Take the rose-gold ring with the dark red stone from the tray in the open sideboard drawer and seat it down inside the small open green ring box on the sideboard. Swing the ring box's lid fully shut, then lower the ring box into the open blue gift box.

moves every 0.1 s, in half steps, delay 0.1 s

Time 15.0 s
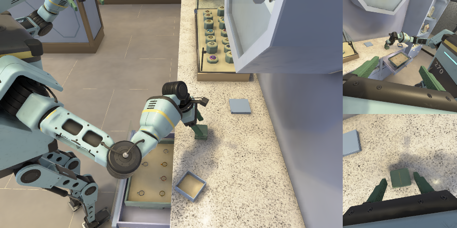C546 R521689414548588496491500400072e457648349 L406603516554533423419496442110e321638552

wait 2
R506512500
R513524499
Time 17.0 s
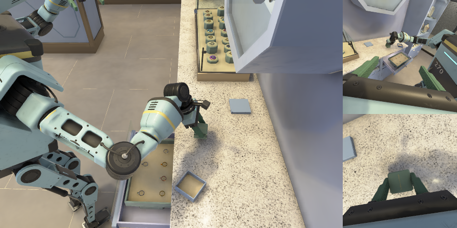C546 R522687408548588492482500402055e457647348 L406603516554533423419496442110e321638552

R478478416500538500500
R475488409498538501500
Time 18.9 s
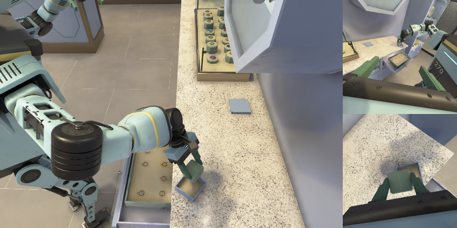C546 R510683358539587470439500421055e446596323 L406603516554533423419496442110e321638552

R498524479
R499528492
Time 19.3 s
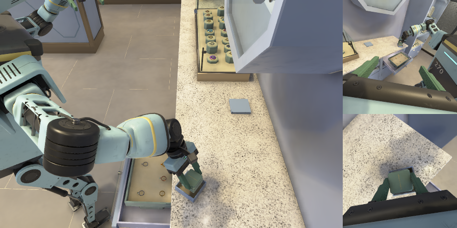C546 R510688352539587471440500420055e445594323 L406603516554533423419496442110e321638552

R500518500
R500512500
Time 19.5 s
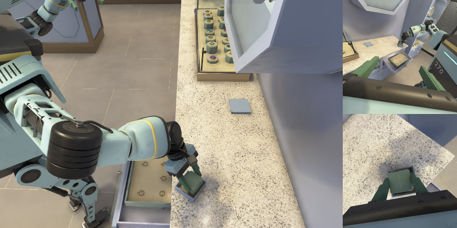C546 R510691352539587471440500420055e446597323 L406603516554533423419496442110e321638552

R500510500
hold
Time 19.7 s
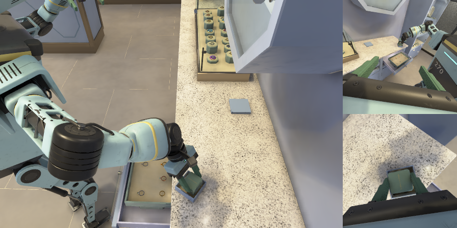C546 R510692352539587471440500420055e446598323 L406603516554533423419496442110e321638552

hold
hold
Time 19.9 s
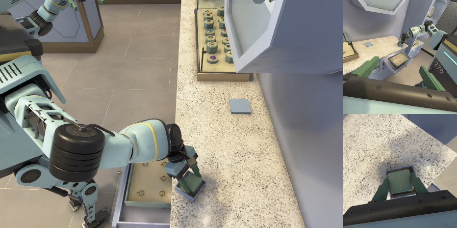C546 R510693352539587471440500420055e446598323 L406603516554533423419496442110e321638552

R500502500
R502504499500500500514
R502504499500500500505
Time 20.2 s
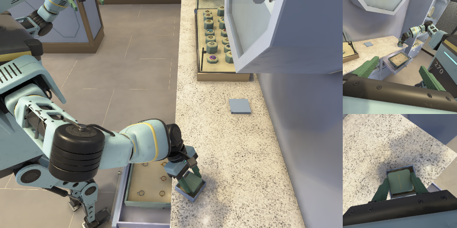C546 R510693352539587471440500420055e446599323 L406603516554533423419496442110e321638552

R500504500
hold
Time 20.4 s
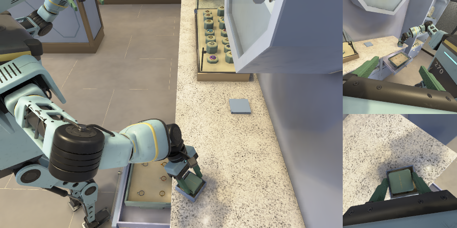C546 R510693352539587470440500420060e446599323 L406603516554533423419496442110e321638552

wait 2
R500502500
R500496500
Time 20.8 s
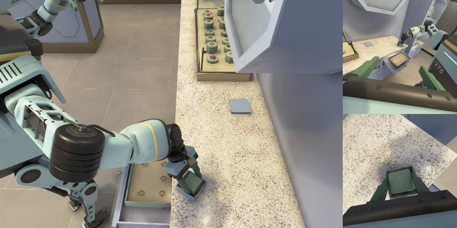C546 R510693352539587470440500420060e446599323 L406603516554533423419496442110e321638552

R500486500
R498468501
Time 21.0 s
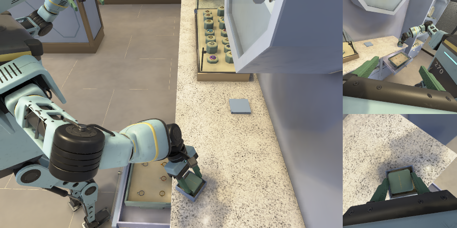C546 R510692352539587470440500420060e446598323 L406603516554533423419496442110e321638552

R495454504500500500515
R488436509
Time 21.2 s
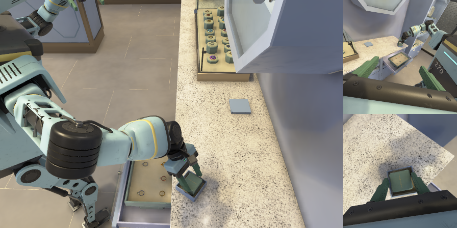C546 R510688352539587470440500420061e445596323 L406603516554533423419496442110e321638552

R482426514
R480432514
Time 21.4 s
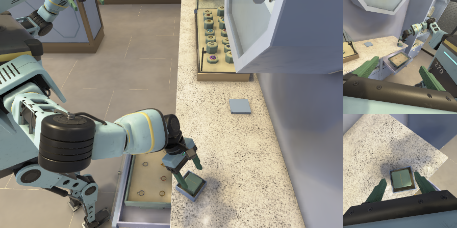C546 R508681353539587470440500420075e444591323 L406603516554533423419496442110e321638552

R484446513
R490466508
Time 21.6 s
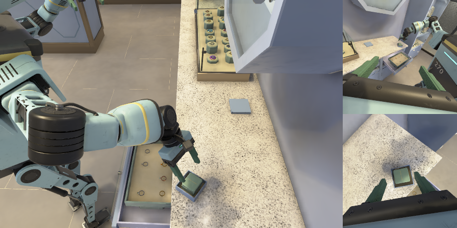C546 R506674355539587470440500420075e441585323 L406603516554533423419496442110e321638552

R495484504
hold
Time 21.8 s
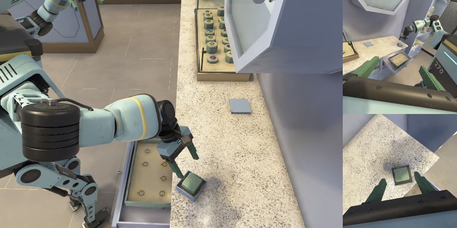C546 R505671356539587470440500420075e440582324 L406603516554533423419496442110e321638552

hold
hold
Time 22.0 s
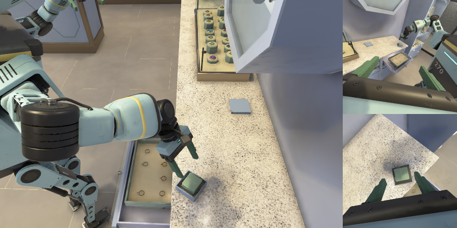C546 R505671356539587470440500420075e439582324 L406603516554533423419496442110e321638552

hold
R500500500
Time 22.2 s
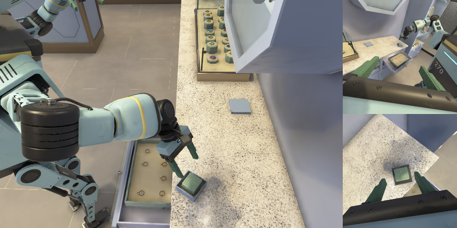C546 R505671356539587470440500420075e439582324 L406603516554533423419496442110e321638552

hold
hold
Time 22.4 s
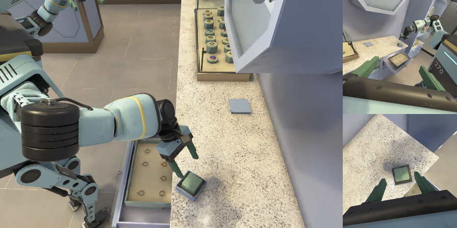C546 R505671356539587470440500420075e439582324 L406603516554533423419496442110e321638552

hold
hold
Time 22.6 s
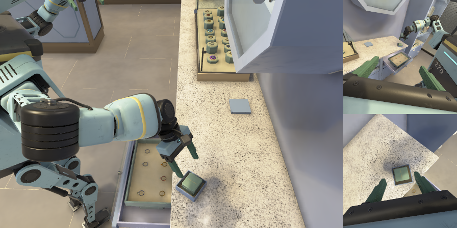C546 R505671356539587470440500420075e439582324 L406603516554533423419496442110e321638552

done
